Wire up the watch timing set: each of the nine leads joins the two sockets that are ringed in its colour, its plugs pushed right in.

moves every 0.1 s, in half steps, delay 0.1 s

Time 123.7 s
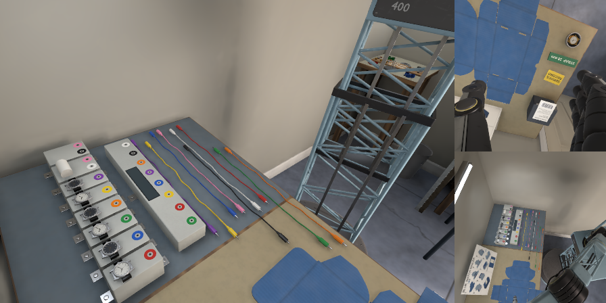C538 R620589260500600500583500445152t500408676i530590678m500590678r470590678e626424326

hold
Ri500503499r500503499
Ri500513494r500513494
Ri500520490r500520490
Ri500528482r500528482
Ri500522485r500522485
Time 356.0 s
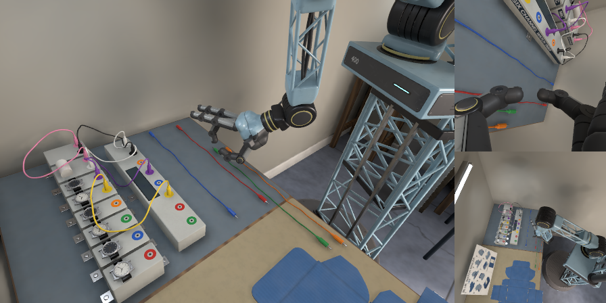C538 R506625422425564514439424523021t500477657i530625657m500521660r470625657e543469388

R519512547547478475500
R519514551545476473500
R519514549545476471500
R521514549543476469500
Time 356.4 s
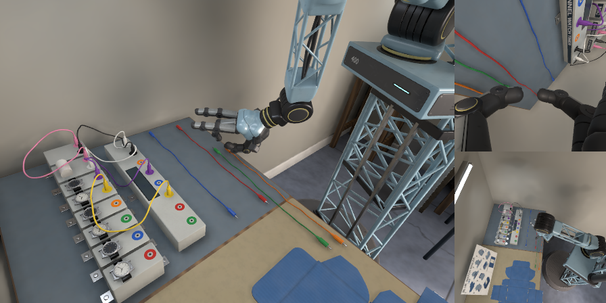C538 R510628432434571524425435487021t500477657i530625657m500521660r470625657e549469380

R521516551539474469500
R521522553537472467500
R521530553535470465500
R517538544531470467500
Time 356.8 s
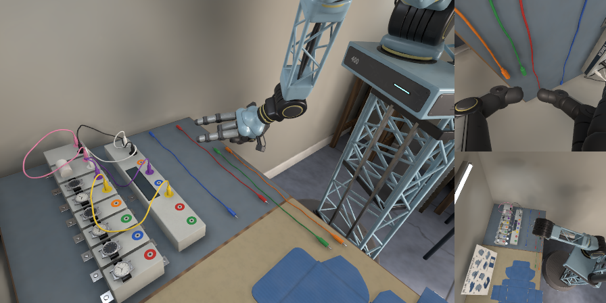C538 R515632443445577532419461456021t500477658i530625657m500521660r470625657e553473373

R515544536525474471500
R509544522517484480500
R504540510508492492500
R500526502502498498500
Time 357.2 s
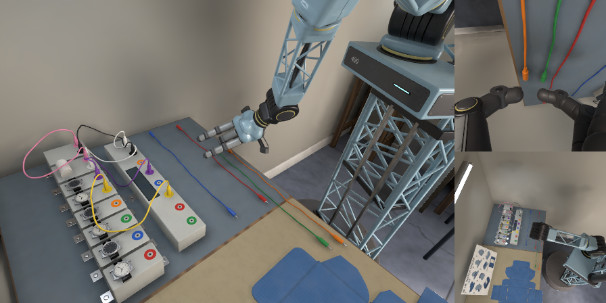C538 R517641449454581537423483439021t500477657i530625657m500521660r470625657e551482369

hold
hold
hold
hold
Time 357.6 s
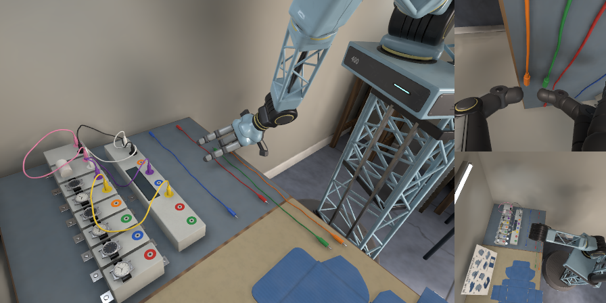C538 R517644449454581537423484439021t500477657i530625657m500521660r470625657e551486368

R500504502
R500508504
R500512504
R498512504500502500500
R500510504
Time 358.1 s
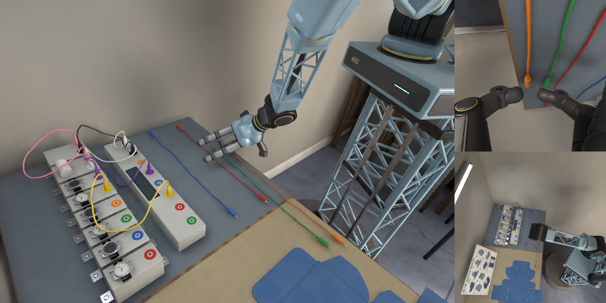C538 R517645450454581537423484439021t500477657i530625657m500521660r470625657e550488369

R500510502
R500512500
R500512500
R500510500
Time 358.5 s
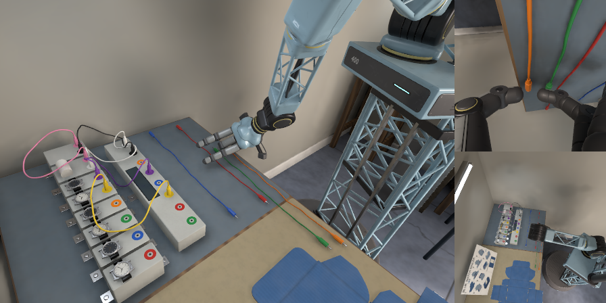C538 R517647450454581537422484439021t500477657i530625657m500521660r470625657e549490368

R500510502
R500510502
R500508500
R500500500
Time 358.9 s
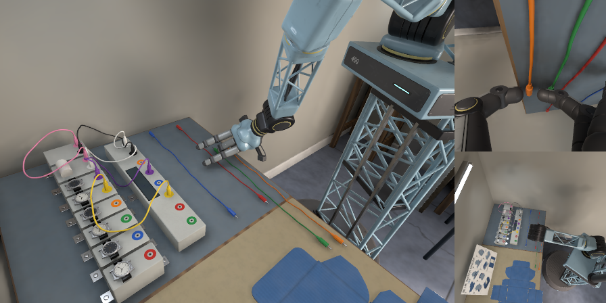C538 R517650451454581537422484439021t500477657i530625657m500521660r470625657e548492368

hold
Rt500499501
hold
R500500500
hold
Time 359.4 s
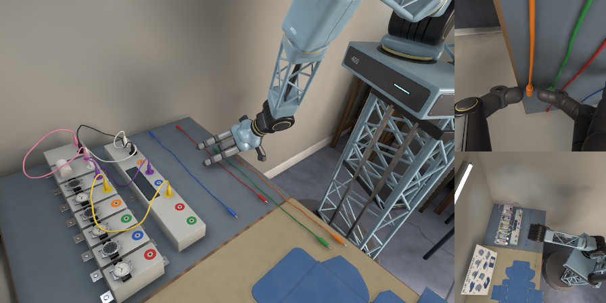C538 R517649451454581537422484439021t500477657i530625657m500521660r470625657e548492368

Rt500501501m500499500
Rt500504501m500495500
R500502500t500505500
Rm500495500
R500504498t500504500m500495500
R498504498m500495500
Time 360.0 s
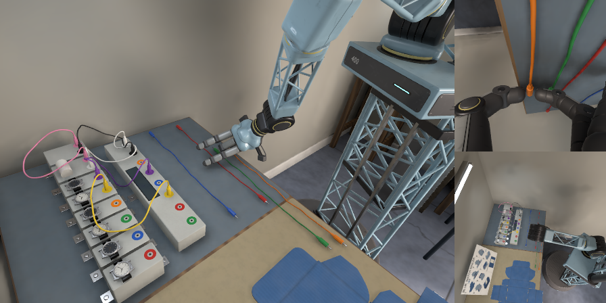C538 R517649451454581537422484439013t500480658i530625657m500517660r470625657e548492368

Rt500503501m500495500
R498504500t500503501m500495500
R498504500500500500500t500503501m500495500
Rt500499500i500499501m500498499
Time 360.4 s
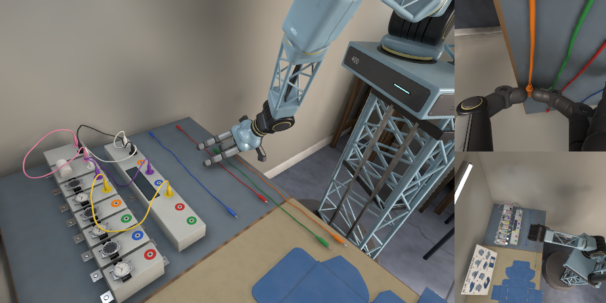C538 R517650450454581537422484439005t500484658i530625657m500512660r470625657e548493368

R498504500t500501498i500497503m500495496r500496504
Rt500504497i500493506m500491494r500493506
R500496500t500510494i500493506m500482488r500493506
R500484500t500517490i500492506m500473480r500492506
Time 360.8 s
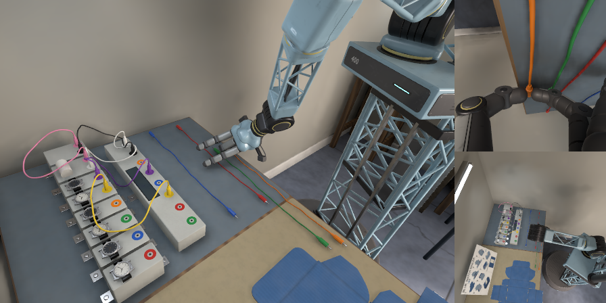C538 R517650450455581537422484439005t500484657i530622659m500512660r470622659e548493368

R500468502498502500500t500518488i500492506m500470477r500492506
R498452502494504500500t500517490i500492506m500474482r500492506
R490434494486510504500t500514492i500492505m500478486r500492505e507412536
R480420481476518505500t500510494i500492505m500483490r500492505e517388546
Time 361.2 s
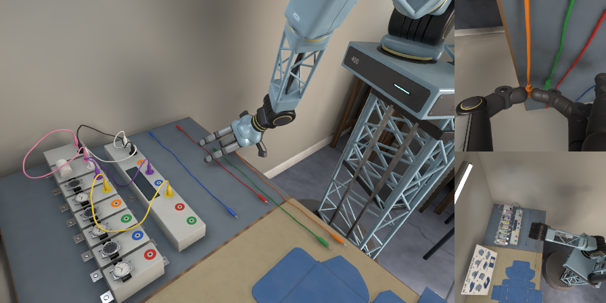C538 R517644450455582536421483441004t500484658i530613667m500511660r470613667e549485371

R471418467468526505500i500492505m500484490r500492505e520378559
R451430449462530505500t500511494i500492505m500482489r500492505e514382576
R438448434458532507500t500513492m500479486r500492504e499396598
R430466424454534507500t500515491i500497502m500476484r500495502e485418614
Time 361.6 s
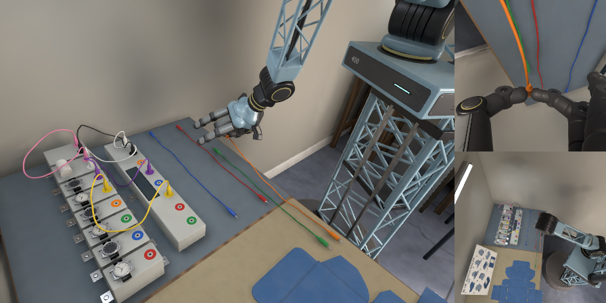C538 R511628443457586526414469460004t500484658i530603673m500511661r470603673e552462382

R432478424454534507500t500517489i500499500m500473481r500497501e475440617
R432484424454534507500t500519488m500471478r500496501e467460617
R432486424454534507500t500521486m500468475e463474615
R434488426452534509500i500498501m500468474e463486611
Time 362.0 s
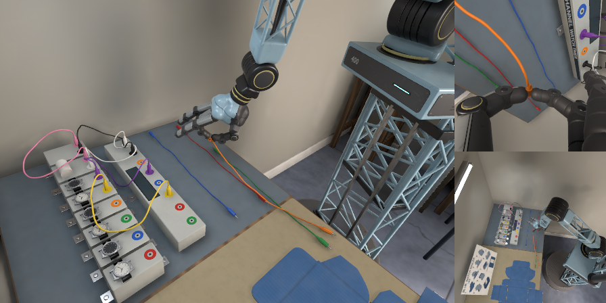C538 R497623427456590509410457494004t500484658i530599675m500511661r470597675e549449404

R436490428452534509500i500497501
R438492428452534509500
R438490426452534509500
R438492426452532509500i500498501
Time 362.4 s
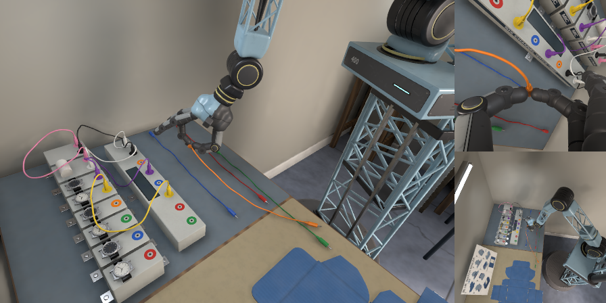C538 R484620412451587492416455531004t500484658i530597675m500511661r470594676e542447422

R438492426452532509500
R436492424452534509500
R436492422452534509500
R434492418452534509500
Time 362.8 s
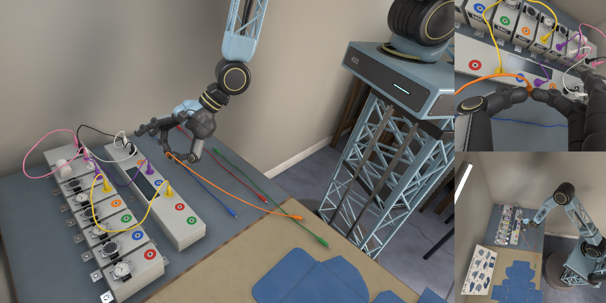C538 R470618396442578478430466563004t500484658i530595676m500511661r470594676e535453437

R432494416452534509500
R426500414454532509500
R426512416456530509500t500522485m500466474
R428530428462528507500e454600501
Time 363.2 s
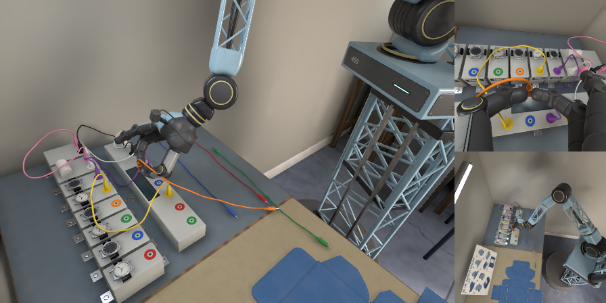C538 R455616379431566469450488586004t500484658i530595676m500511661r470594676e527466443

R441542446470522505500e460598495
R461542467484512504500
R478532487
R492516496498500502500t500523484m500465472
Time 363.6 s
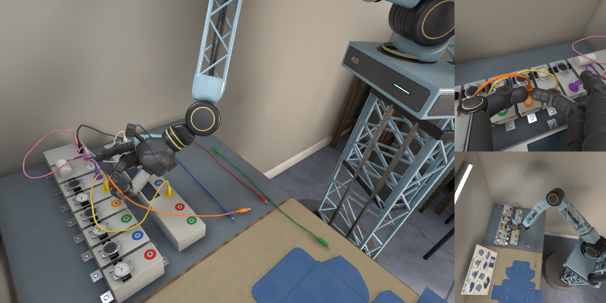C538 R443623368425557468464505593003t500484659i530595676m500511662r470594676e519483443

Rt500522485i500499500m500466473
Rt500519487i500497501m500470478r500497502
Rt500516490i500494502m500474483r500494503
R504504500502500502500t500513492i500494502m500479487
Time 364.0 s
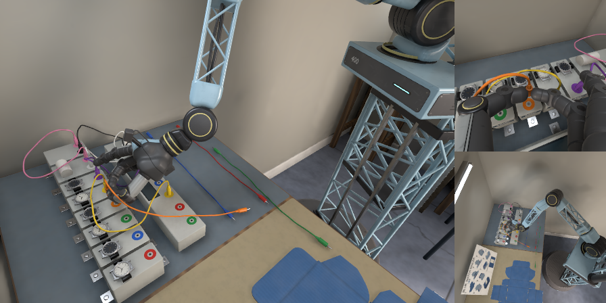C538 R442625367424557468464505593003t500484659i530594677m500511662r470594676e518486443

R514516500506500506500t500512493i500498501m500480488r500498501
R520522501508500508500i500502499m500480487r500502499
R514520500t500513492i500504499m500479486r500504498
R504512502i500504499m500480487
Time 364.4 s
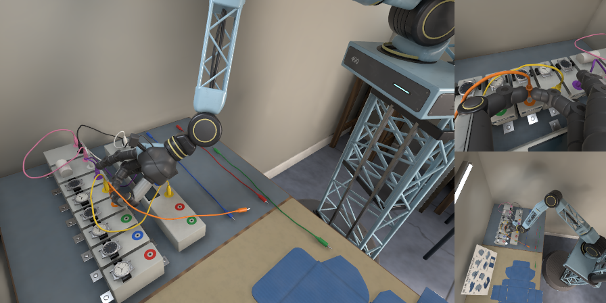C538 R444627367422555469464501593003t500484659i530590678m500511662r470590678e518488440

R500508502i500503499r500503499
R500508500
R500508500
R500506500
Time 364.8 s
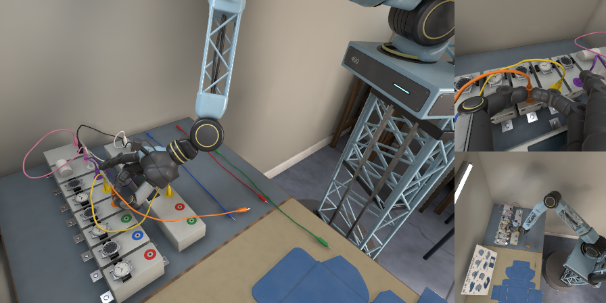C538 R444629367422555470464500593003t500484659i530594677m500511662r470594677e517490440

hold
hold
hold
hold
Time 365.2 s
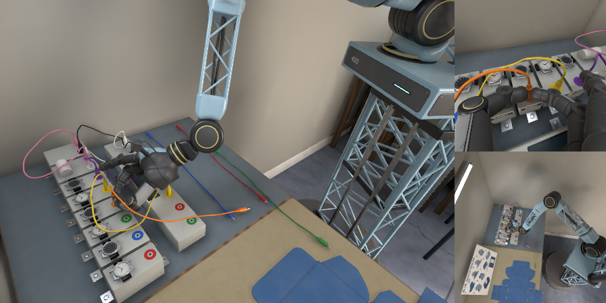C538 R444630367422555470464500593003t500484660i530594677m500511662r470594677e517490439

hold
hold
R500504500
R500506500
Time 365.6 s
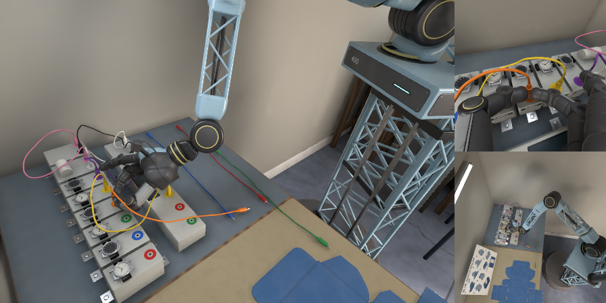C538 R444630367422555470464500593003t500484660i530594677m500511662r470594677e517490439

R502508500t500514491m500479486
R500510500t500516490m500476483
Rt500518488m500473480
Rt500520487m500470478
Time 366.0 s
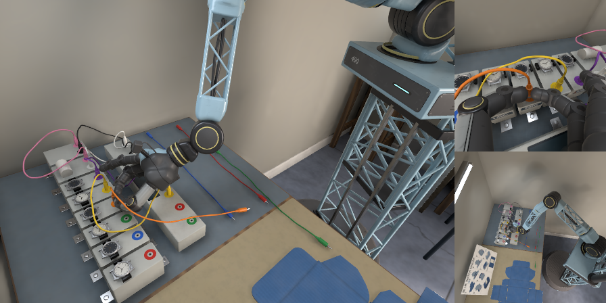C538 R444631367422554470464500593003t500484659i530594677m500511662r470594677e517491439

Rt500521485m500467474
Rt500523483m500465471
Rt500518488m500472480
R500504500t500506496m500489494
R500502498500500500500t500499500m500500501
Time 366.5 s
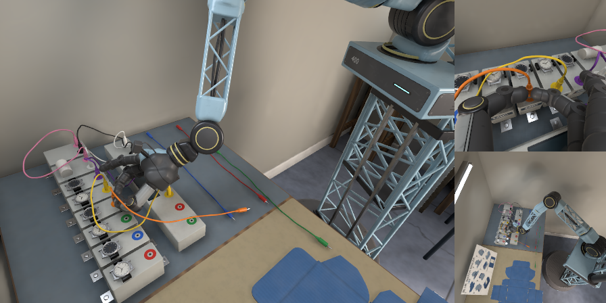C538 R444631367422554470464500593003t500484660i530594677m500511662r470594677e517491439

Rm500501500
R500500498t500499500
R500494498t500498500m500502500
R500488500t500496500m500504500
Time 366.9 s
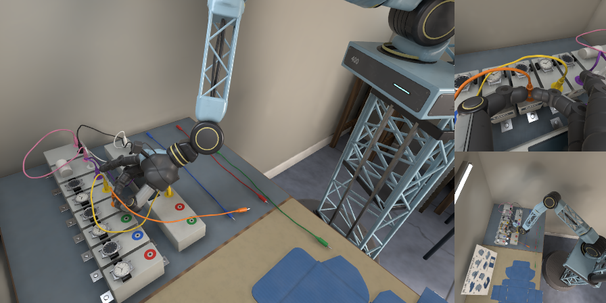C538 R444631367422555470464500593005t500484659i530594677m500512663r470594677e517491439

R498482500t500494500i500510495m500508499r500510495
R494480500t500497499i500519490m500506498r500519490
R490486498t500500499i500520489m500502498r500523486
R488496498i500516489
